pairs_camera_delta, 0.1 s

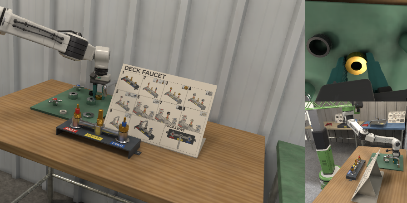R -280 -28 1595, -14 93 35, 98 17 -5, 36. Base. Camera 606, 14 -92 -35

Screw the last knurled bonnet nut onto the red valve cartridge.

position x=+4 y=-29 z=-18 rotation rx=+0.4 ry=-0.4 rz=-0.4 grip=-35 | base forward=+0 left=+0 turn_left=+0.0
